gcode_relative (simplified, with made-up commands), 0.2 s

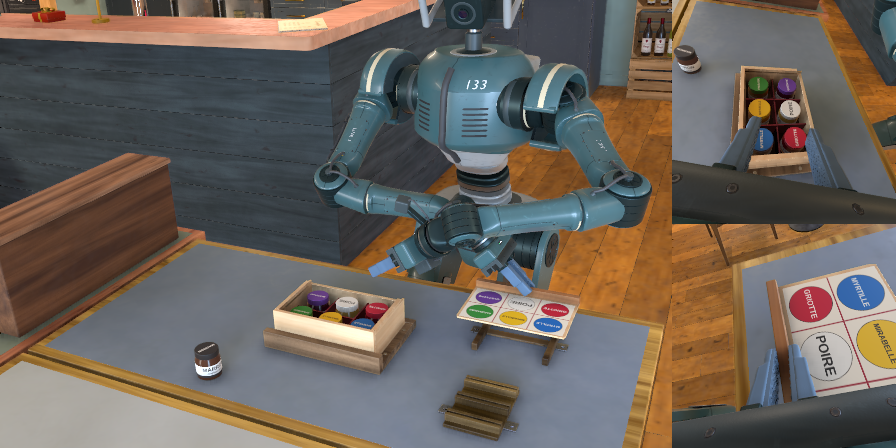R 226 248 80, -15 69 -71, 98 20 0, 12. L 495 85 201, -3 -80 -60, -100 5 0, 50. Base. Camera 1511 840 840, -70 -60 -40, -63 77 -5

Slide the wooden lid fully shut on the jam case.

T1 G91 G1 X5.1 Y-33.4 Z29.6 A0.0 B0.0 C0.4 S0.0
